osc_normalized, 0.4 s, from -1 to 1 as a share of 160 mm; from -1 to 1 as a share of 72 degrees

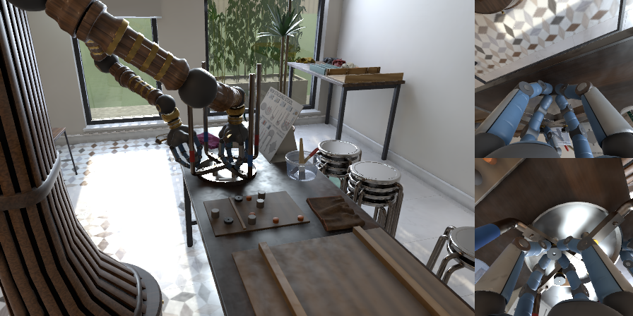R 649 102 68, -1 0 -100, -20 98 0, 25, tips 0 -22 179, 23 -1 179, 1 23 179, -22 0 179. L 492 219 35, 35 -16 -92, -31 91 -27, 16, tips 0 18 179, 18 0 179, 0 -18 179, -18 0 179. Base. Camera 301 -1199 685, 24 88 -40, 96 -26 1

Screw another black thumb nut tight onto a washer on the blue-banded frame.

[-0.002, 0.000, 0.003, 0.003, -0.003, -0.612, 0.91, 0.000, 0.049, -0.029, -0.066, -0.001, -0.039, 0.000, -0.064, -0.043, 0.065, 0.000, -0.037, 0.000, 0.000, 0.000, 0.000, 0.000, 0.000, 0.82, 0.000, 0.000, 0.000, 0.000, 0.000, 0.000, 0.000, 0.000, 0.000, 0.000, 0.000, 0.000, 0.000, 0.000, 0.000]
